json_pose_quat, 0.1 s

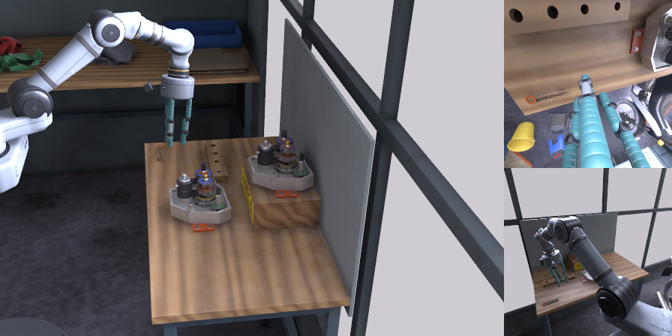R 586 179 96, -12 -20 -97, 59 -80 10, 44. Base. Camera 519 -1633 1020, 15 86 -49, 99 -16 2
{"arm": {"position": [0.586, 0.179, 0.096], "rotation": [0.080, 0.946, 0.302, -0.087], "gripper": 0.044}, "base": [0.000, 0.000, 0.000]}

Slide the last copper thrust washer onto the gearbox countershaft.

{"arm": {"position": [0.570, 0.229, 0.078], "rotation": [0.093, 0.943, 0.302, -0.109]}}
